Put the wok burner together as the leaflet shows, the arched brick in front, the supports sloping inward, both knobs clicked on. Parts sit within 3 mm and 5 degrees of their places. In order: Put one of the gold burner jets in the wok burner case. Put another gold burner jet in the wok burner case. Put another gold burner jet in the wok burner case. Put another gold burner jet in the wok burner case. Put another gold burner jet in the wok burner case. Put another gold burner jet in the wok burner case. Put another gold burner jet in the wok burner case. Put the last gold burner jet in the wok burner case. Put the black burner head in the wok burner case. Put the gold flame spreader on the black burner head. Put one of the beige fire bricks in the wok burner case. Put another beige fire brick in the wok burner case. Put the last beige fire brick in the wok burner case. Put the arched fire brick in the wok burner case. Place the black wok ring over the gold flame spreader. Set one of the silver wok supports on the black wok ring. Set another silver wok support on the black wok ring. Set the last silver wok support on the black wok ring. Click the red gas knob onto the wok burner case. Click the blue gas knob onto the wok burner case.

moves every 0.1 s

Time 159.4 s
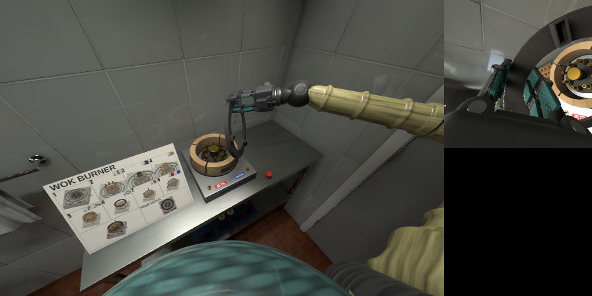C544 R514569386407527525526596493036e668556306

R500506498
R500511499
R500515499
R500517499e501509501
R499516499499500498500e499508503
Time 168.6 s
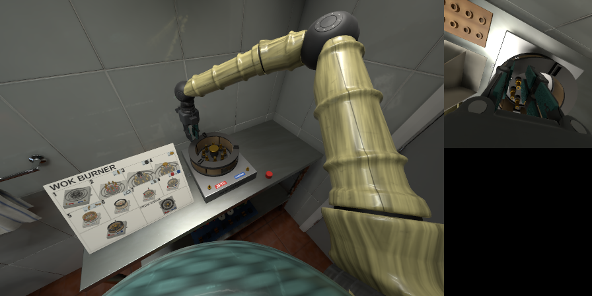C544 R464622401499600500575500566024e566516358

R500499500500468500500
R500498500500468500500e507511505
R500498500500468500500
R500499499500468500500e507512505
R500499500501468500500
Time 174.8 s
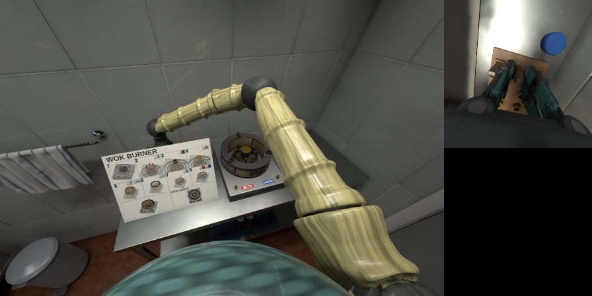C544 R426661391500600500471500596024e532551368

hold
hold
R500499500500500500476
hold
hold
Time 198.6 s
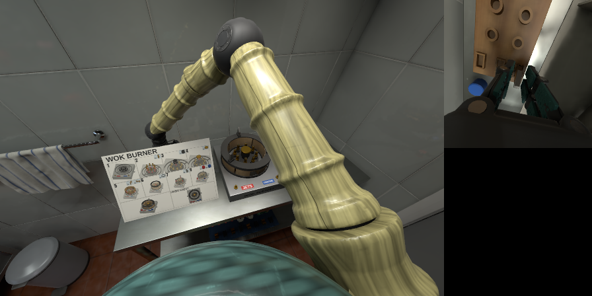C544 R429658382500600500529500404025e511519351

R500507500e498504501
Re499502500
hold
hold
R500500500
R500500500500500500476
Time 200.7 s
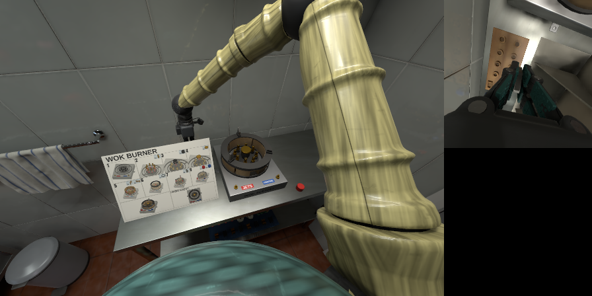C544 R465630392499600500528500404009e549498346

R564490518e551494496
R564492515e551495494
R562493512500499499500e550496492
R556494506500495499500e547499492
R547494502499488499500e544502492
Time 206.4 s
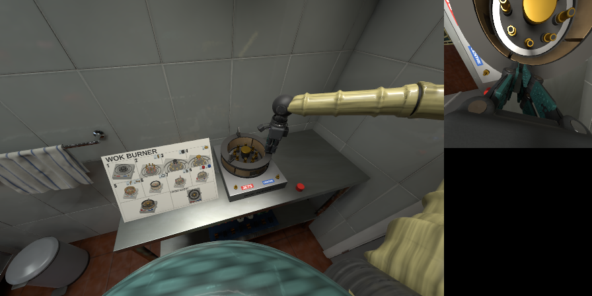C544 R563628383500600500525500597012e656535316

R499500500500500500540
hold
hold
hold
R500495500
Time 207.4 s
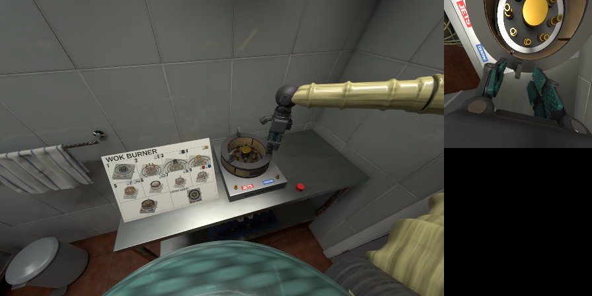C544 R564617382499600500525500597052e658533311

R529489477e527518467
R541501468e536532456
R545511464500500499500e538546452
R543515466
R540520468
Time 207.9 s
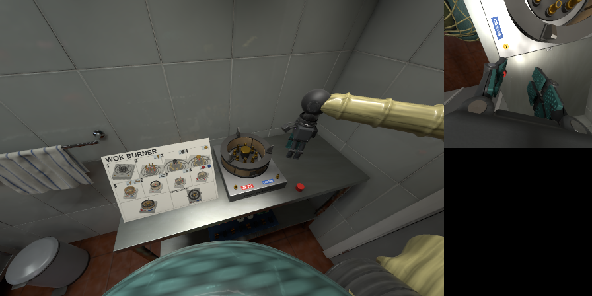C544 R584618366499600501525499597052e676553288

R537529470
R535538471
R529547477
R520552484
R511550490
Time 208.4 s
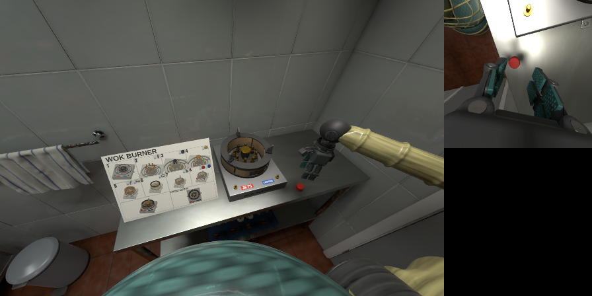C544 R600639353499600500525500597052e683584266

R505541494
R501529497
R500520499
R500511500
R500507500
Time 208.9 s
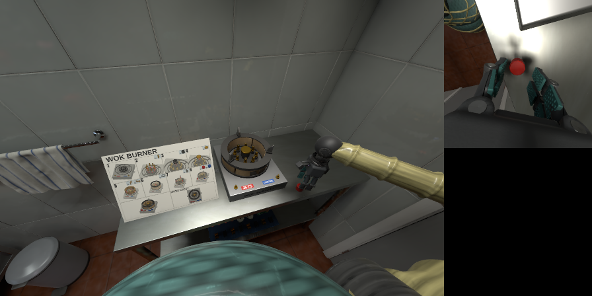C544 R603654352500600500525500597052e684587264

hold
hold
R498499500
hold
hold
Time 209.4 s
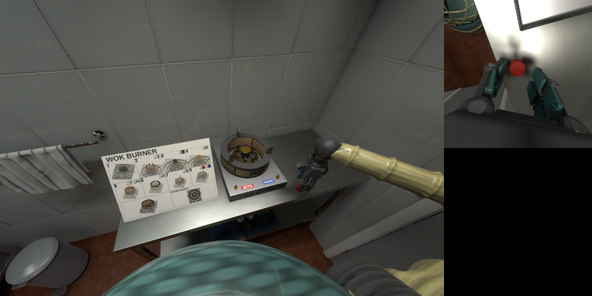C544 R602655352500600500525500597052e684586264

hold
R498503499500493500500
R497506498500487500500
R497507499500488500500
R497508499500491500500
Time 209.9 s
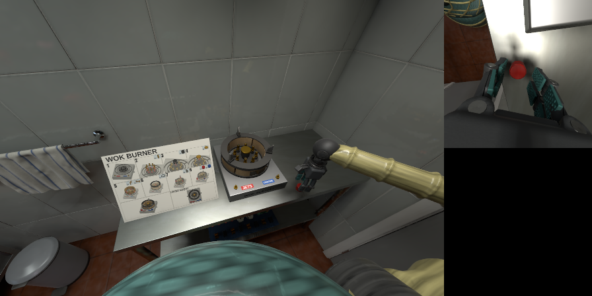C544 R601657351500600500511500599052e684585265

R498512499500495500500
R499516500500498500500
R500515500
R499510500
R499505499
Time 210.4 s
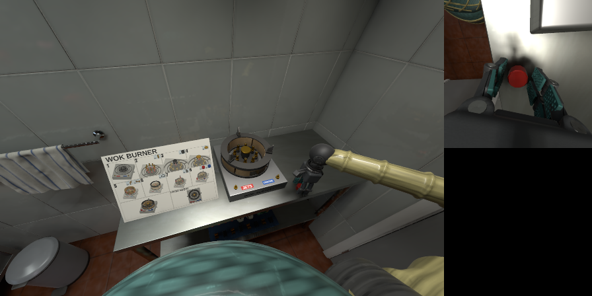C544 R601665351500600500506500600052e684583267

hold
hold
hold
R500500500500500500460
R500500500500500500460
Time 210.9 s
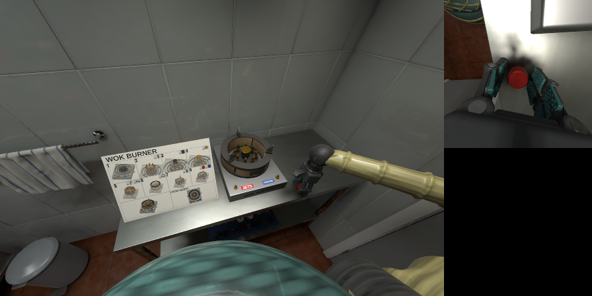C544 R601665351500600500507500600045e684583267

R499499500500500500460
R499499500500500500465
hold
hold
R499495500
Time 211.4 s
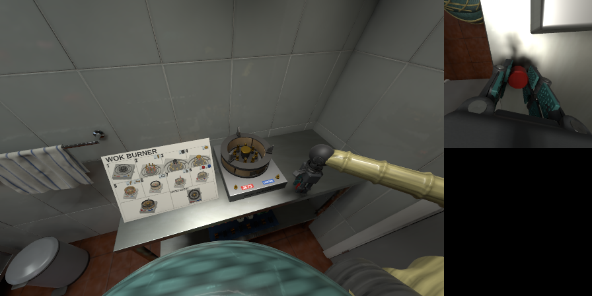C544 R601665351500600500507500600032e684583267

R499486499
R495473499
R488461498
R476455498500498499500
R463455497500495499500
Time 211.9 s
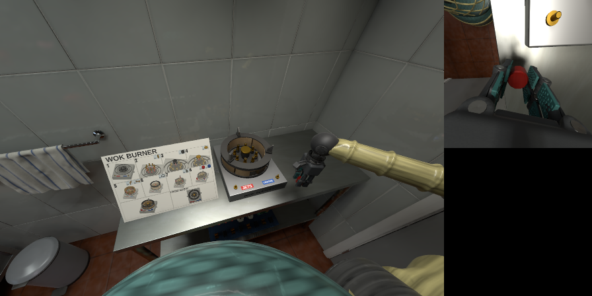C544 R594647351500600501505499600032e683581269

R453459496499489500500
R446465495499481500500
R442473494499476501500
R441480494500475501500
R442484494500476501500e464447550
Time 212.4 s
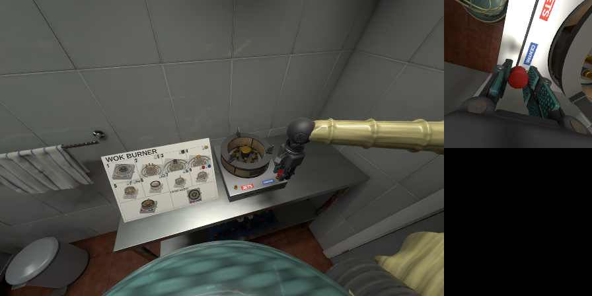C544 R565632348501600501468500595032e672548295

R441486494499476501500e459453551
R438490493499476501500e454457552
R436494493500475501500e447462553
R436499493500477501500e442469552
R440508494499484502500e442477548
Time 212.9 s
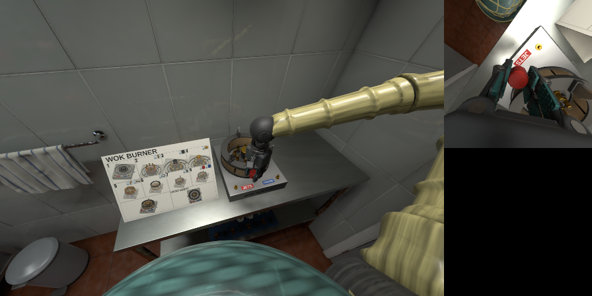C544 R533628345501600500432501573032e645525323

R448518495499491502500e446489544
R464525496e460501535
R479526497e474508525
R490522498e485509516
R496516499e493507509
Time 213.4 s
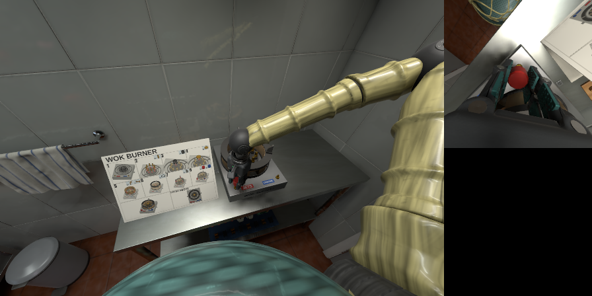C544 R519640343500600500428500570032e624524340

R498510500e497506504
R499506500
hold
R501500500
hold
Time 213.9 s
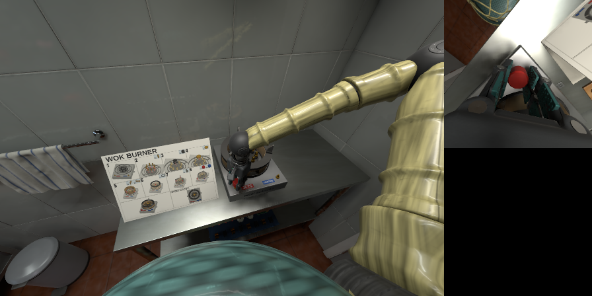C544 R519642343500600500428500570032e624525342

hold
hold
R499500500
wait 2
R499502500
R499504501
R499506501
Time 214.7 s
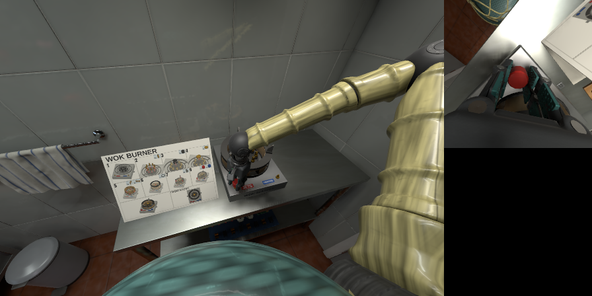C544 R519643343500600500428500570032e623526342

R499507500
R500508500
R500509500
R499509500
R499508499
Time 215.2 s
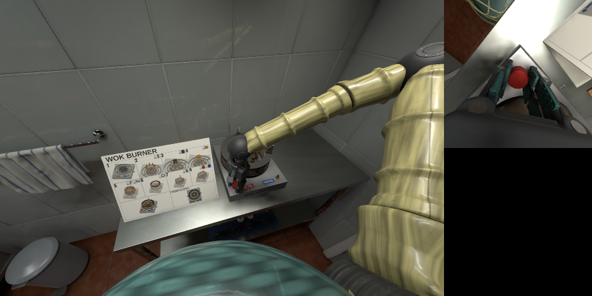C544 R519648344500600500428500570032e622528344

R500507500
R500508500e500507504
R500509500e500508504
R500509500
R499509500
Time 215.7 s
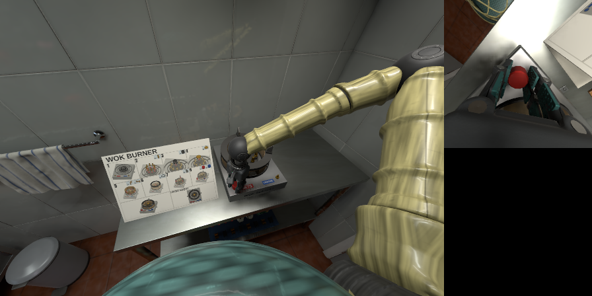C543 R519649344500600500428500570032e622529345

hold
hold
R499505500
R499501500
R499498500
R499497500
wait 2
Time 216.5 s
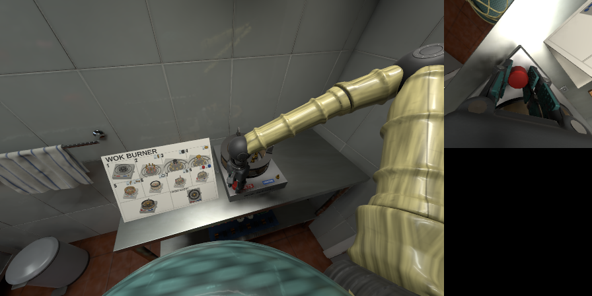C544 R519648343500600500428500570032e621528344

R499497500501500500520
hold
R500498500500500500500
hold
R500496500
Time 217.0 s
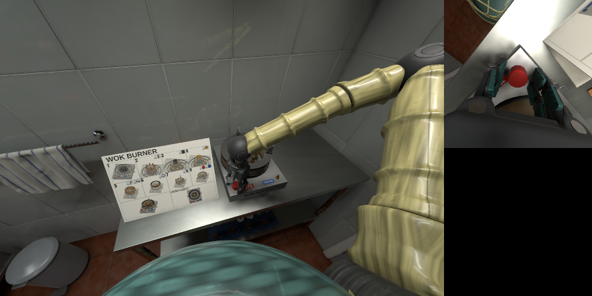C544 R519648344500600500428500570052e622528344

R500487499
R499475499e509489489
R499463499e512485484
R499453501e513480480
R499447504e512478479
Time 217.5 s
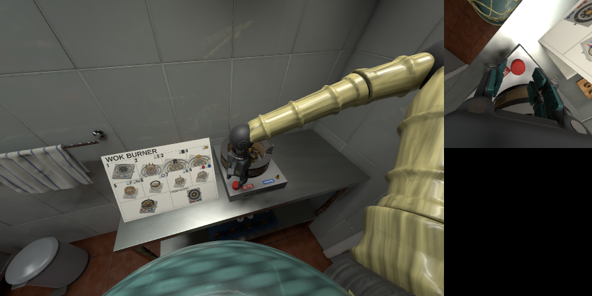C544 R519632344500600501428499570052e626521337

R495451515500502500500e505481484
R489459531500506500500e495484493
R484473545500510500500e485490504
R481485556501513500500e478494513
R480495560502515501500e473498518
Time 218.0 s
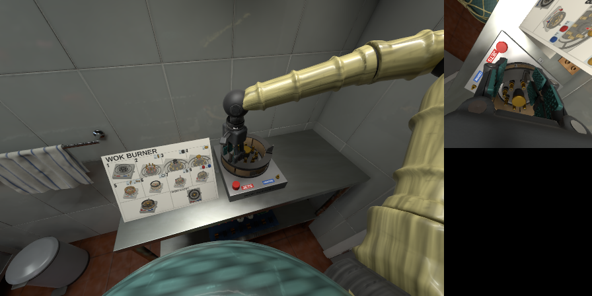C544 R513613362500600501438499579052e623513335

R479501562502515501500e470500520
R479506562502515501500e468504522
R479508562503515501500e468506522
R479509561503515501500e467508522
R478510560503515502500e465510522
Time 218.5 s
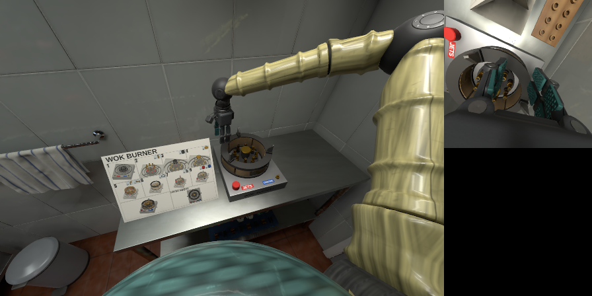C544 R502615395499600504463496593052e606516347

R473510555503513502500e462511522
R465510545502507501500e457512522
R454510529501503500500e452511520
R444510510e449508517
R439509495502500500500e448504513
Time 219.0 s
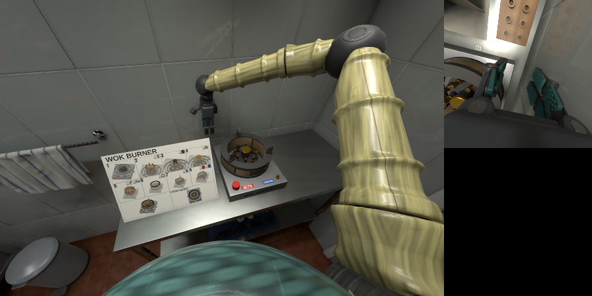C544 R481620415498600505475495597052e581522358

R437509486e448502509
R438510482e448503507
R438510482e448506506
R437510482e447507504
R438510482e447508501
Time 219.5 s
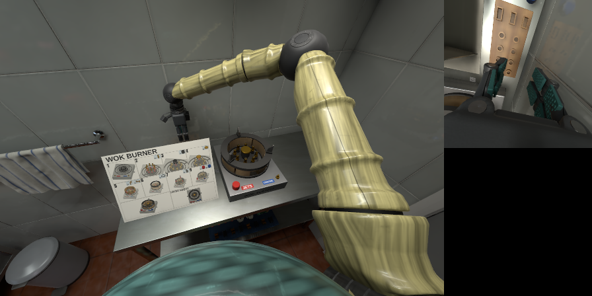C544 R450625407499600506475493597052e552524362

R438510482e447510499
R439510482e447513498
R441512483e447514496
R443518484e449519495
R455525487
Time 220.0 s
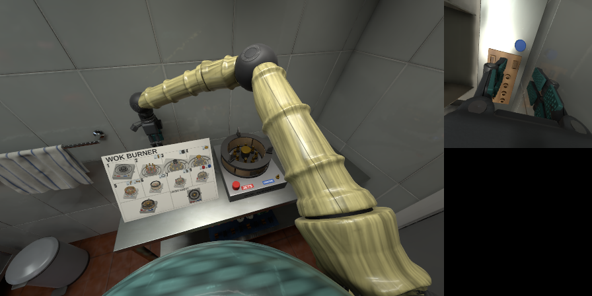C544 R415632397499600507475493596052e523532361

R472533491
R487537496
R495538499e491523504
R499531500
R500523499
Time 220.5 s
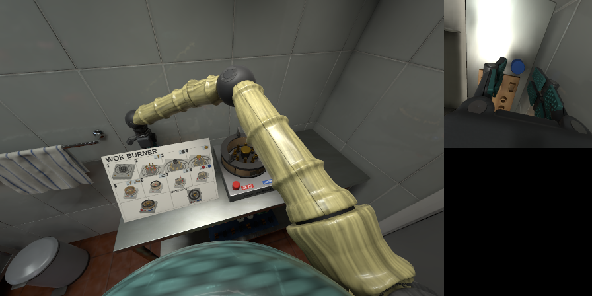C544 R406650395499600507474493596052e513544361

R500514500
R501509500
R501505501
hold
hold
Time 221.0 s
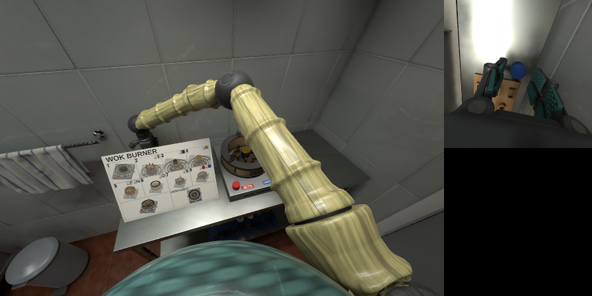C544 R406655395498600507474493596052e512546361

hold
hold
hold
R501490500
R503478500
R510464502e516480500
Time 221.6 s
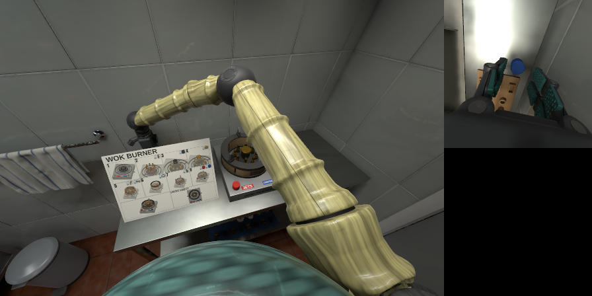C544 R408649395498600507474493596052e513542361

R518456504e525476501
R530452509e535471501
R539453511
R548457513
R553462514e552475500
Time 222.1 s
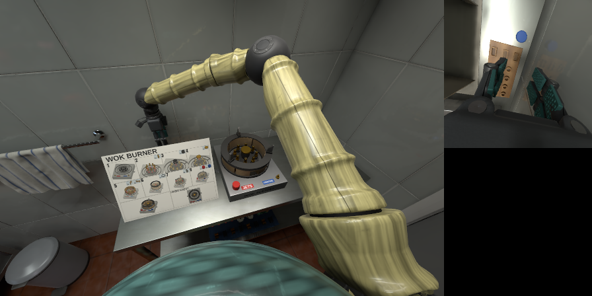C544 R427625401498600508475492596052e532527361

R557468516e554481500
R559473517e555484498
R560476517e554487496
R560478517e553489494
R561481517e552491492
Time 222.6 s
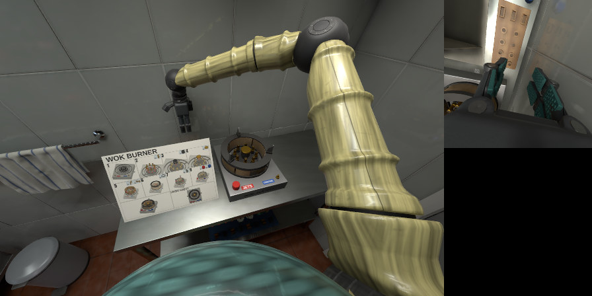C544 R459611410497600507475492596052e562518359

R562483517e551494491
R558486516e547496491
R551487512e541497491
R539490503e533496490
R527492492e525495490
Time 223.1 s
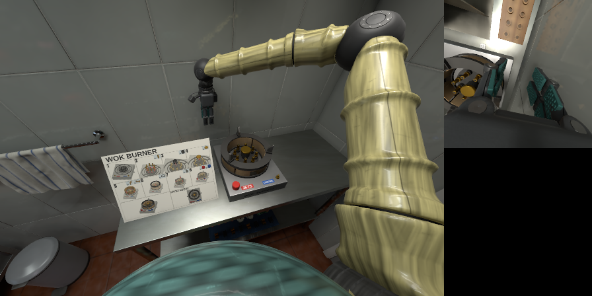C544 R484604415497600507475493596052e586515354

R507492478e512491491
R489490467e500486492
R473487457e488482493
R464485451499500499500e481481494
R462485448498500499500e476481494
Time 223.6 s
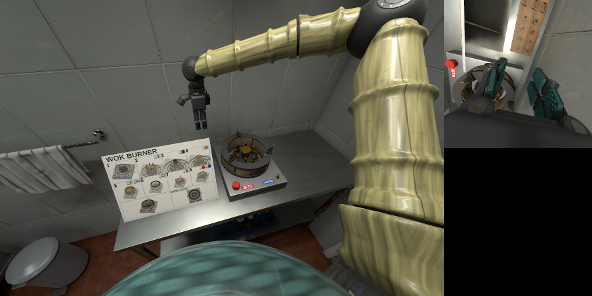C544 R475597394498600507475493597052e586508349

R462485448497500500500e474481494
R461485448e472482494
R461486448498500500500e470483493
R460488447498500499500e467484493
R460490447498500499500e465485493
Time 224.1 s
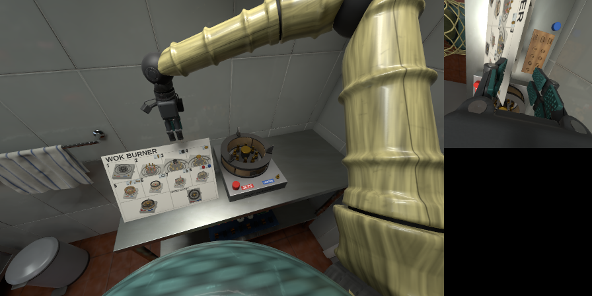C544 R454590366500600504475496597052e570497345

R461494447497500500500e464487493
R461498446e463489493
R462503447498500500500e460492493
R462510449e458495494
R465521453498500500500
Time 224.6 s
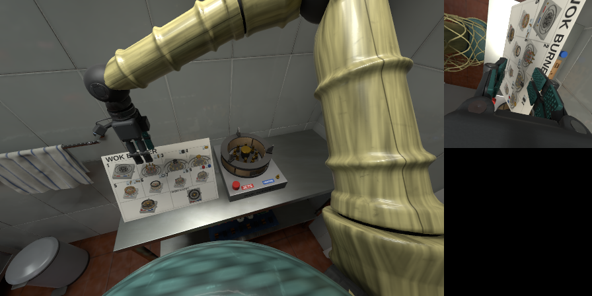C544 R434592337501600501475499597052e548491341

R470530460
R479534472
R488534484e476511504
R495527493
R498519498
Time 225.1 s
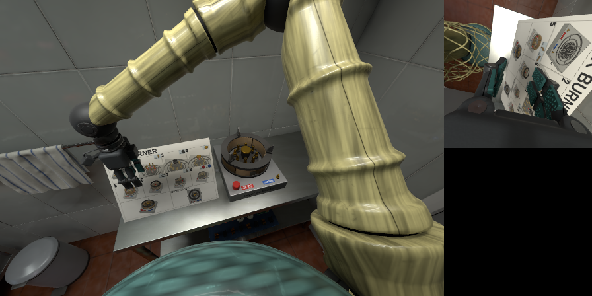C544 R426608326501600500475500597052e532494341

R499511499
R499507499
hold
hold
hold
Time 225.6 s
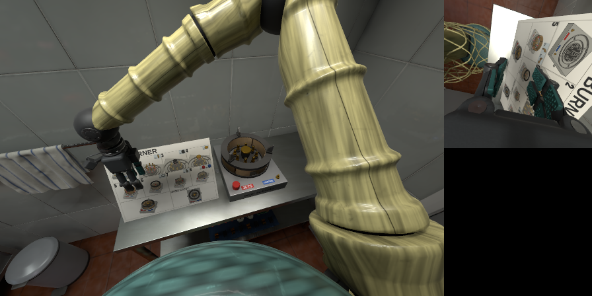C544 R426611326500600500475500597052e530495341

hold
R500490501500500500495
R499479503e509495499
R497465511e513494499
R495459521e513494498
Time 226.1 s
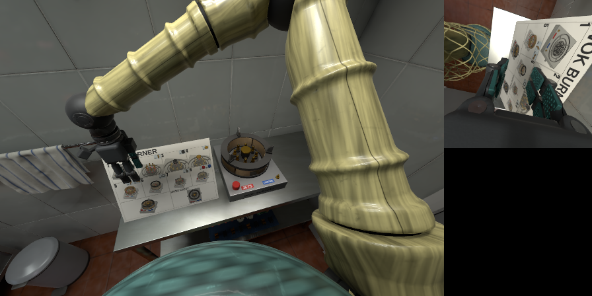C544 R425603329500600500475500597047e533494341

R490462538501500500500e508499501
R486472552e501507506
R483485561502501500500e494513509
R482497564503501501500e488517510
R482507563504501501500e485520512
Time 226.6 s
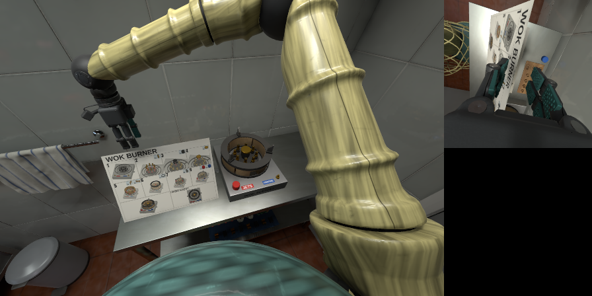C544 R417590359499600503476497597047e533498344

R483515561504501501500e482523513
R484527557504501501500e480527514
R485538552504501501500e480531514
R488549544504501501500e481534514
R490557535e482536514
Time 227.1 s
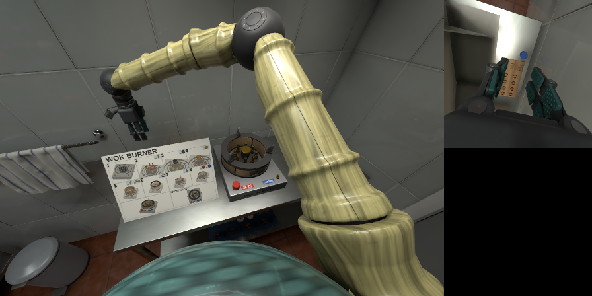C544 R409609387498600508478492597047e523514352

R493561526e484537514
R494564519e485538513
R496566513e486537511
R497563508e487533508
R499554504e490529507
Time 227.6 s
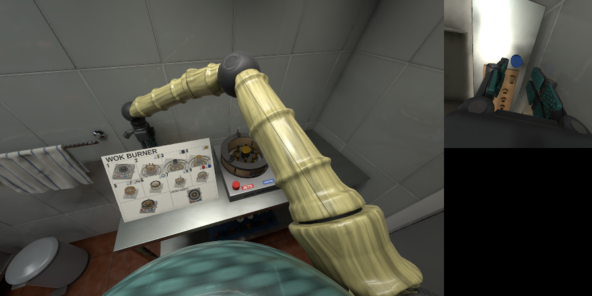C544 R407642396498600508478492597047e514534358

R499543502
R500531500
R500521499
R500512499
R500507499
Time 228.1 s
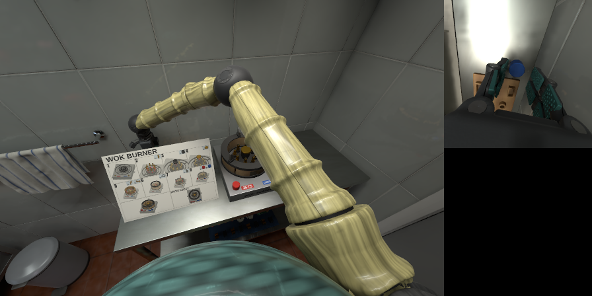C544 R407655396498600509478491597047e511543360

R500503500
hold
hold
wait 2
R500506500
R499513500
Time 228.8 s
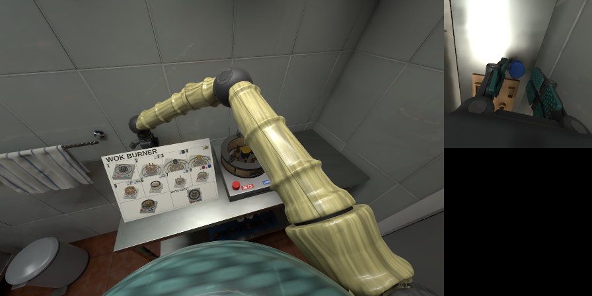C544 R407656396498600509478491597047e511544360

R499518500e497513502
R500519500e499512502
R500516500e500509501
R500509500e499504500
R500505499501500500500e500502500
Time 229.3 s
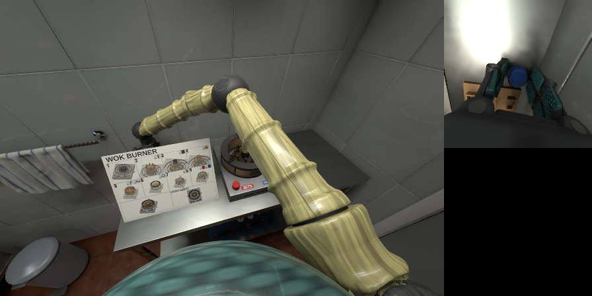C544 R407665396498600509478491597047e509549361

hold
hold
hold
R500501500500500500460
R500501500500500500460
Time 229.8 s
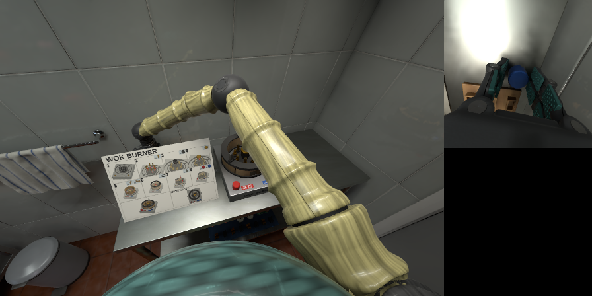C544 R407665396498600510478490597043e509549361

R500501500500500501460
R500501500500500501466
hold
hold
R500496500
R500487500
